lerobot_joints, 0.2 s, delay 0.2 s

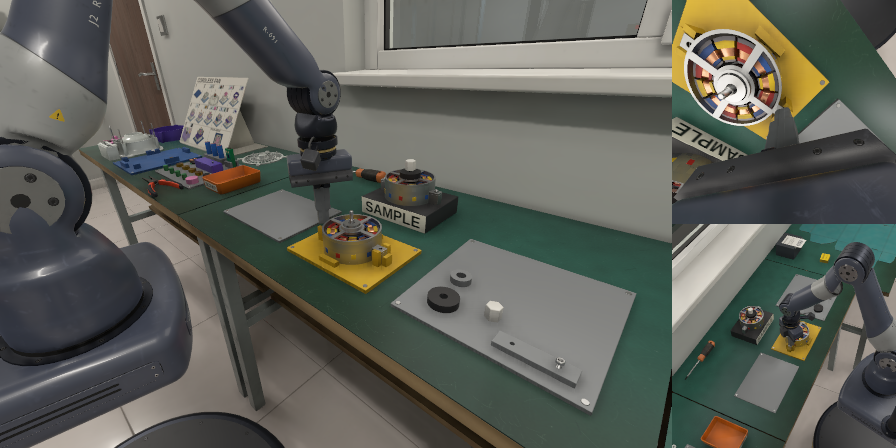R joints -10 36 101 0 43 -60, 451 70 57, 0 0 -100, -94 33 0, 0. Torso joints 428. Base. Camera 174 -464 343, 44 78 -45, 85 -52 -6
{"j1.pos": -10.1, "j2.pos": 35.8, "j3.pos": 101.1, "j4.pos": 0.1, "j5.pos": 43.1, "j6.pos": -60.4, "grip.pos": 0, "t1.pos": 428.3, "forward.pos": 0.0, "left.pos": 0.0, "turn_left.pos": 0.0}

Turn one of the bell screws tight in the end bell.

{"j1.pos": -9.6, "j2.pos": 36.3, "j3.pos": 101.3, "j4.pos": 0.0, "j5.pos": 42.5, "j6.pos": -102.8, "grip.pos": 0, "t1.pos": 428.3, "forward.pos": 0.0, "left.pos": 0.0, "turn_left.pos": 0.0}
